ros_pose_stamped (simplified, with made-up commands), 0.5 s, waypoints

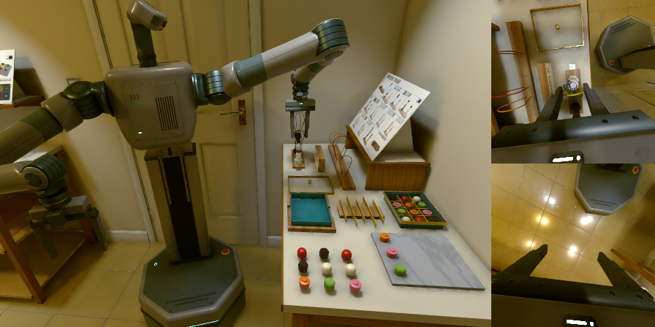R 465 -236 78, 0 0 -100, 0 100 0, 128. L -2 606 157, 8 -2 -100, -25 -97 0, 52. Base. Camera 1152 160 635, -88 14 -45, 18 98 -6
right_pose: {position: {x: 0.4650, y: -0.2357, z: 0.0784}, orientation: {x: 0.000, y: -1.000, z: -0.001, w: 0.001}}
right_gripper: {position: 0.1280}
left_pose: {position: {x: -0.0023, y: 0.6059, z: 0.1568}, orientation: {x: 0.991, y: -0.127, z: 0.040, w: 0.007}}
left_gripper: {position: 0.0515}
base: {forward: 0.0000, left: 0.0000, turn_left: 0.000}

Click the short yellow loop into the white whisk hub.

right_pose: {position: {x: 0.4650, y: -0.2368, z: 0.0781}, orientation: {x: 0.000, y: -1.000, z: -0.001, w: 0.001}}
left_pose: {position: {x: -0.0023, y: 0.6056, z: 0.1620}, orientation: {x: 0.990, y: -0.132, z: 0.040, w: 0.004}}
left_gripper: {position: 0.0416}
base: {forward: -0.0001, left: -0.0003, turn_left: -0.001}
